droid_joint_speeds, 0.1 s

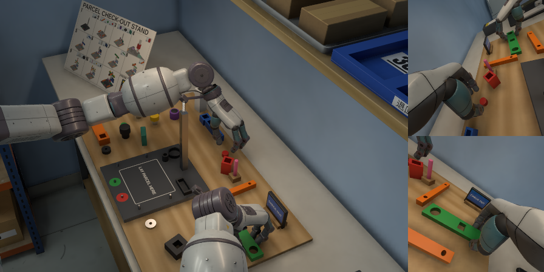R joints 76 38 -66 109 28 -79 63, 739 -85 35, 4 -1 -100, 100 1 4, 32, tips 21 31 153, 29 83 155, 5 84 154. L joints 71 32 -28 71 72 -78 -47, 862 262 64, 3 -4 -100, -50 86 -5, 39, tips 22 -28 153, 30 -87 154, 6 -88 154. Torso joints 481. Base. Camera 268 -699 1057, 35 67 -65, 90 -44 3

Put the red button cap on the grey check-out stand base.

[0.00, 0.00, 0.00, 0.00, 0.00, 0.00, 0.00, 0.84, -0.010, -0.115, 0.030, 0.000, 0.086, 0.020, -0.004, 0.040, 0.010, -0.12, 0.01, 0.00, 0.04, -0.02, 0.08, -0.02, 0.70, 0.000, -0.032, 0.000, 0.000, 0.023, -0.005, 0.000, 0.024, 0.000, 0.000, 0.000, 0.000, 0.00]
